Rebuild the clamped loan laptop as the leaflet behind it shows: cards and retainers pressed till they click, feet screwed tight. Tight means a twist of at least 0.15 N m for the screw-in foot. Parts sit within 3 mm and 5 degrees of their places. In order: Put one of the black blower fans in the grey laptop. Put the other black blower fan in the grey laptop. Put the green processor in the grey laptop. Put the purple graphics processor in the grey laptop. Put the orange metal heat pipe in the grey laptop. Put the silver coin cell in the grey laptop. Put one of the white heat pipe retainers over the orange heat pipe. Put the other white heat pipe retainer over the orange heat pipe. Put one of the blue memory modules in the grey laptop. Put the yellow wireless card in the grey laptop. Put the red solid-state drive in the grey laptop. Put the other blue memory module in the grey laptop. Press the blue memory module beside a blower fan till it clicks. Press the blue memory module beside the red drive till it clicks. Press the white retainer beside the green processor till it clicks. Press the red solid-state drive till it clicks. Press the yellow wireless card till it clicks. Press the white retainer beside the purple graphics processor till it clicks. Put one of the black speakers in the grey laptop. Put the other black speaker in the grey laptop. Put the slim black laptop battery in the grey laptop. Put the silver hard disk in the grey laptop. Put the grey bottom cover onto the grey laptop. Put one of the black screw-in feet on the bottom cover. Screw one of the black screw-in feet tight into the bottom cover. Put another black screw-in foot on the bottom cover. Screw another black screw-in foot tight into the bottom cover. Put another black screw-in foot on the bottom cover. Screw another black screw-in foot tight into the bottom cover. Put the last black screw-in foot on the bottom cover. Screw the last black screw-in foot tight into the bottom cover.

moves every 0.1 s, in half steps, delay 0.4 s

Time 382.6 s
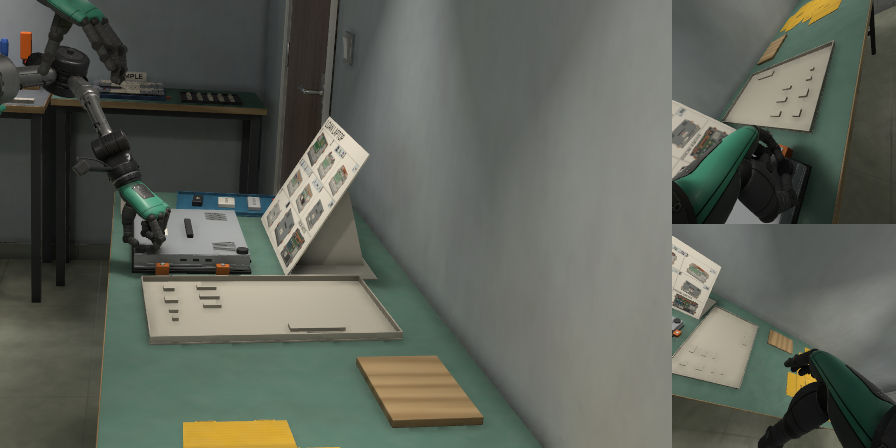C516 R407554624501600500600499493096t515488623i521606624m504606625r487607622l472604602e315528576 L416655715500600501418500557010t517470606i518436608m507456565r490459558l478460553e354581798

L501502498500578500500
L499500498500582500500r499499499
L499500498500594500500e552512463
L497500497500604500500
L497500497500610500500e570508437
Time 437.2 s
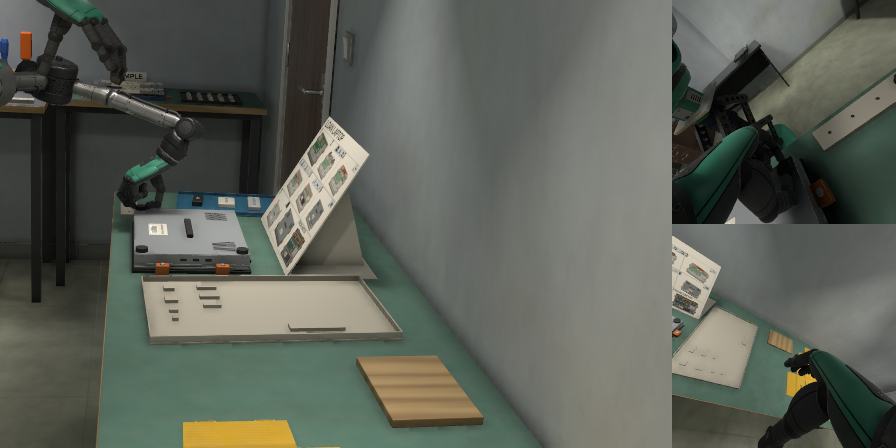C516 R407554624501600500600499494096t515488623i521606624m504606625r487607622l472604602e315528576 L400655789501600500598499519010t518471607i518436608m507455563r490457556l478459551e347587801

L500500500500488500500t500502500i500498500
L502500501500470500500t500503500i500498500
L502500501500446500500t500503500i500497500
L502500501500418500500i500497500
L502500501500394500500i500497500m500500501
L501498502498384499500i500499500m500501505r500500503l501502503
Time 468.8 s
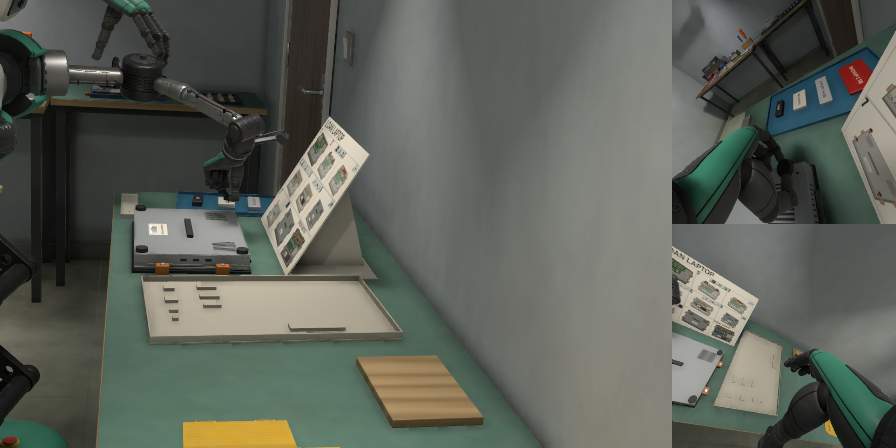C516 R413554683501600500600499493096t515488623i521606624m504606625r487607622l472604602e322528635 L449648799499600501552501414011t518471607i518437608m506455562r490458556l478458551e393584820

hold
L500502500
hold
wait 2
L499506502
L499512502e501496498
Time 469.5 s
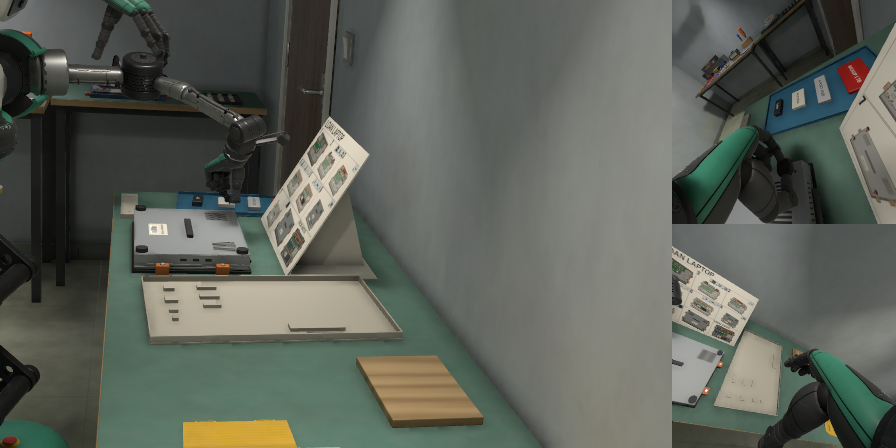C516 R413554683501600500600499493096t515488623i521606624m504606625r487607622l472604602e322528635 L450649799500600501551501414011t518471607i518437608m506455562r490458556l478458551e393583819

L498518501e501496496
L500518500e502500494
L500518500e502502494
L498516501
L499508502
L500506500
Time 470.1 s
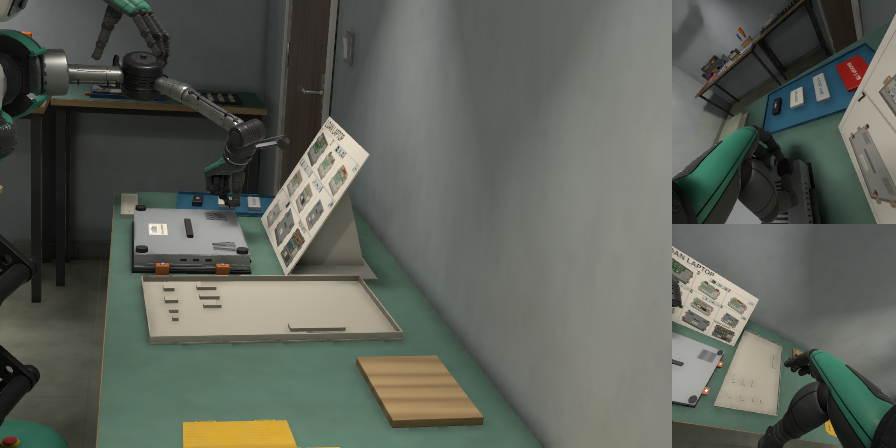C516 R413554683501600500600500494096t515488623i521606624m504606625r487607622l472604602e322528635 L449652799499600501551501414011t518471607i518437608m506455562r490458556l478458551e394583819

hold
Lt500492496i502511494r500499500
hold
hold
L500502500500522500500t500491496i502512494
L501502502500548500500
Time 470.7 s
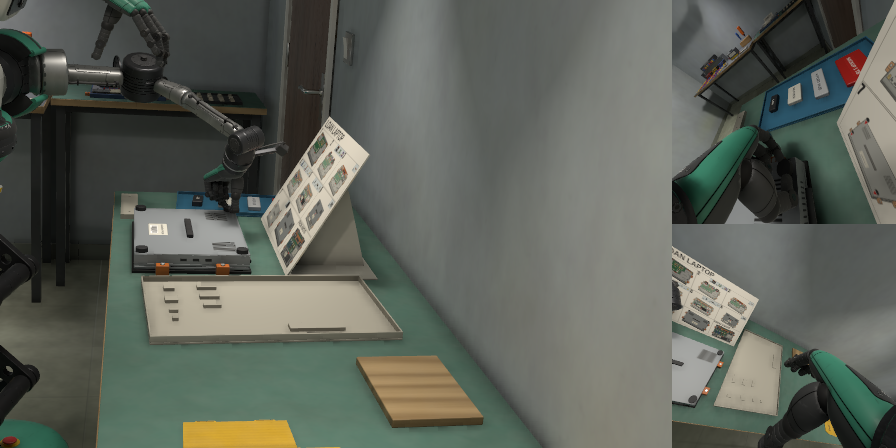C516 R413554683501600500600499493096t515488623i521606624m504606625r487607622l472604602e322527635 L449655799500600501551501414011t517471607i518436608m506455562r490457556l478458551e394584818

L501502502498578499500
L501502502498598499500e472468556
L501502502500608500500
L501502502500612500500
L503502503500612500500e447482570
L504502501500612500500
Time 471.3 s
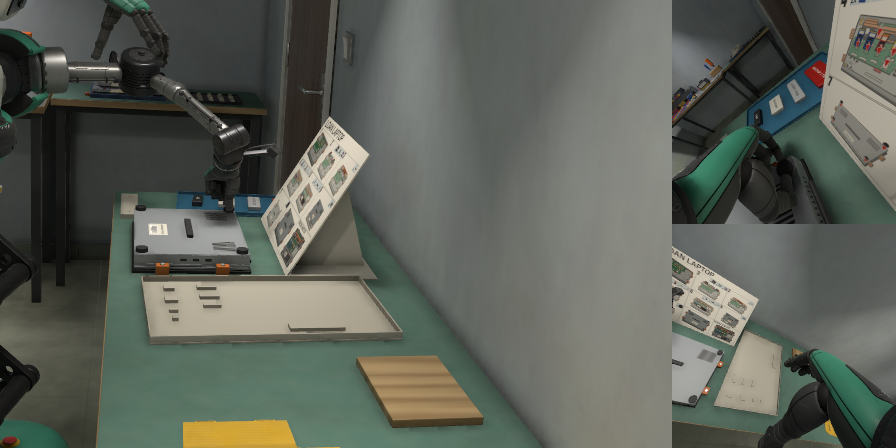C516 R413554682501600500600499494096t515488623i521606624m504606625r487607622l472604602e322527635 L449655800500600500512500401011t517471607i518436608m506455562r490457556l478458551e392581823

L504502501500612500500
L502502499500610500500
L502502499500606500500
L502502499498602499500
L501502498498590499500
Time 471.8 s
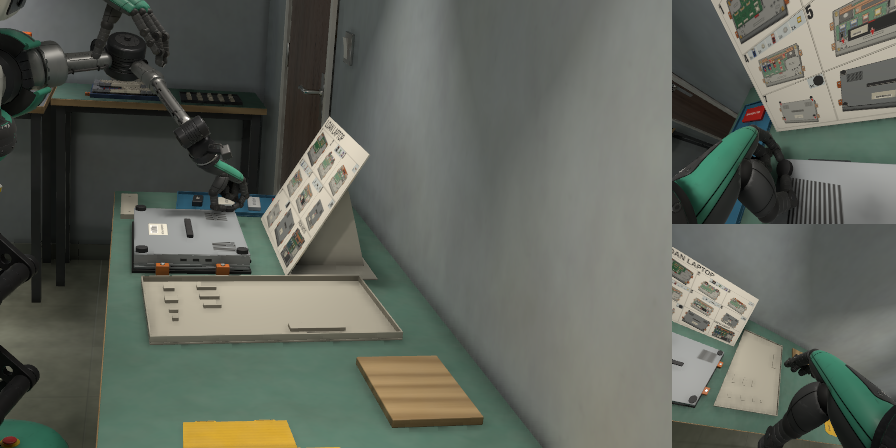C516 R413554683501600500600499493096t515488623i521606624m504606625r487607622l472604602e322527635 L450655800500600501422501438011t517471607i518436608m506455562r490457556l478458551e379575842

L501502498498576499500
L501502498500568500500
L501502498500566500500
L501502496500566500500e504524499
L501502496500566500500e509538496
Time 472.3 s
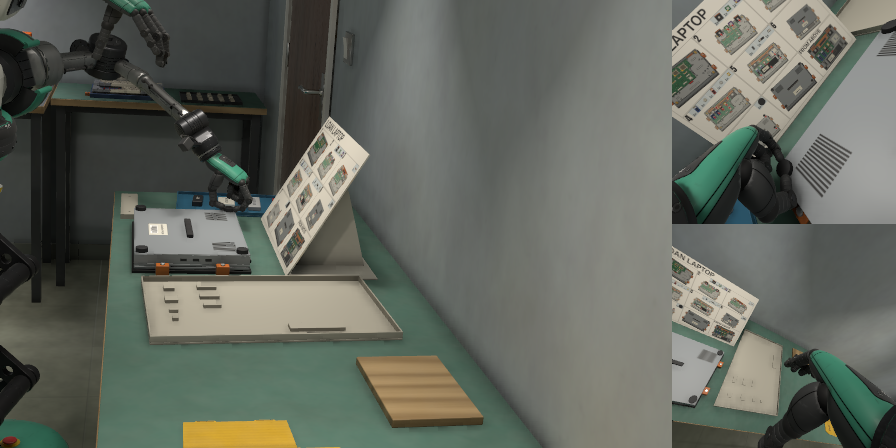C516 R413554683501600500600499493096t515488623i521606624m504606625r487607622l472604602e322527635 L450655800500600501401500516011t516471607i518436608m506455562r490457556l478458551e364578854

L501502498500568500500e517544490
L501502496499580502500
L499502496498594501500
L499502496498604501500
L499502496500610500500
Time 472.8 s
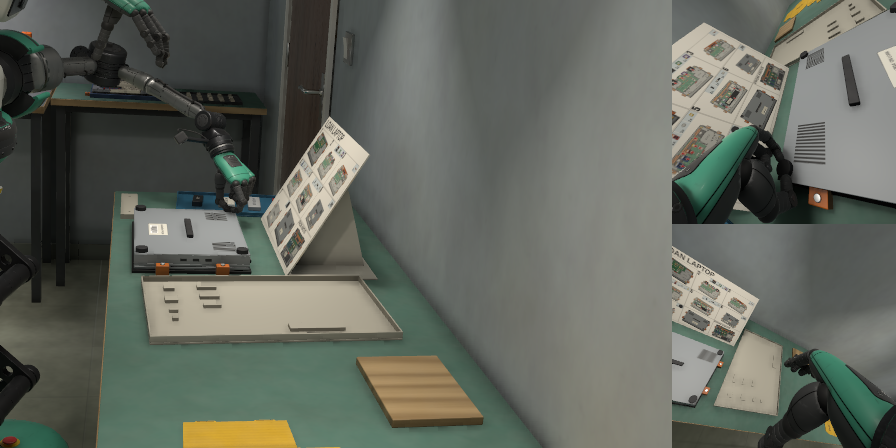C516 R413554683501600500600499494096t515488623i521606624m504606625r487607622l472604602e322528635 L451655800501600501434499575011t517471607i518437608m506455562r490457556l478458551e364582855

L497502495500612500500
L497502497499612502500
L497502497501612502500e574502386
L496502499501608502500
L496502499501590502500
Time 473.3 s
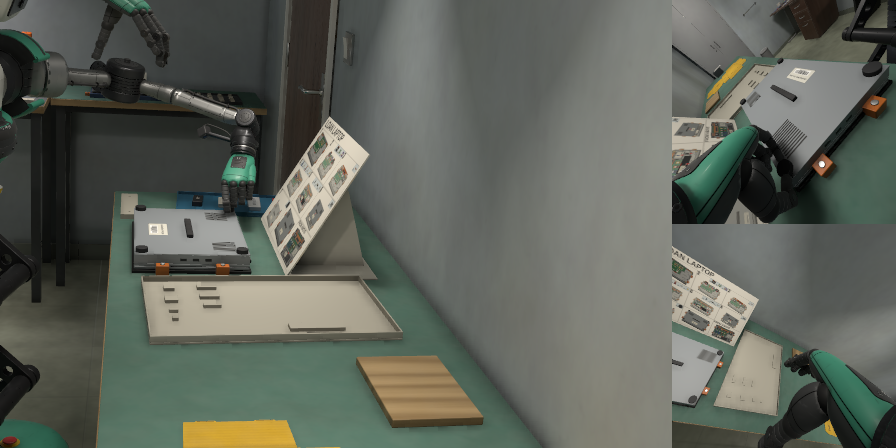C516 R413554683501600500600499493096t515488623i521606624m504606625r487607622l472604602e322528635 L451655799501600500518499598011t518471607i518437608m506455562r490457556l478458551e378590843

L496502499502568501500
L498502499502538501500
hold
hold
hold
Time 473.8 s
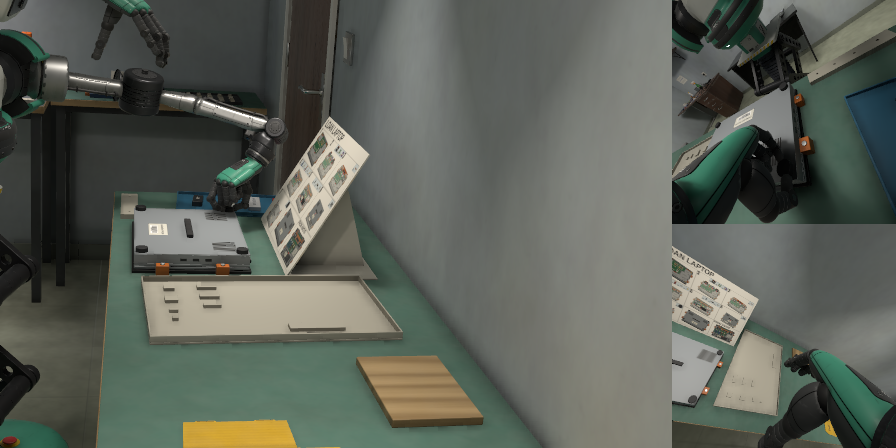C516 R413554682501600500600499493096t515488623i521606624m504606625r487607622l472604602e322528635 L450655799500600499589500546011t518471607i518437608m506455562r490457556l478458551e394592817

L500498500t500495498i501507497
L500496500502496501500t500499500i500501500
L500496500502494501500t500501500i500499500
L500498500502488501500t500502500i500498500
L500498500500470500500t500503500i500498500
L499498502500448500500t500503500i500497500e483494547
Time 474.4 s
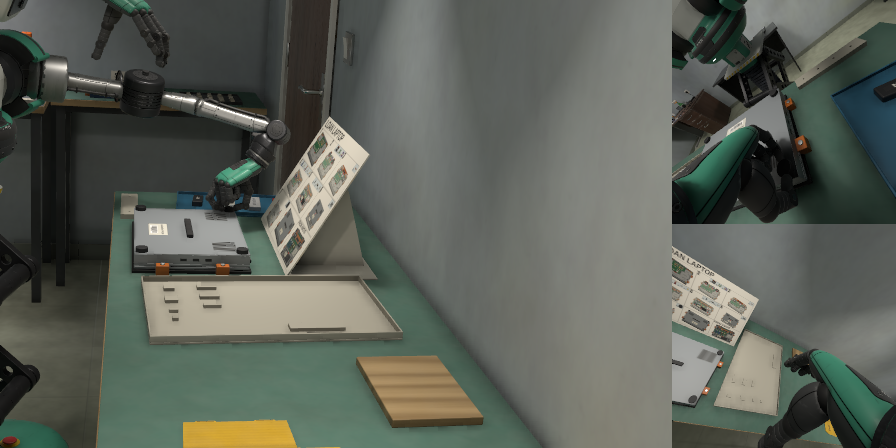C516 R413554683501600500600499493096t515488623i521606624m504606625r487607622l472604602e322528635 L450655799500600499593500536011t518471607i518437608m506455562r490457556l478458551e395592813

L501500502500418500500m500500501
L503500505500394500500m500501505r500500503l500501501e445492607
L501498504500382500500t499500499m500501506r500503506l501502505
L499496504498380499500m500500506r500501504l500502504
L499496504499380498500m500500506r500503504l501501506e412482598
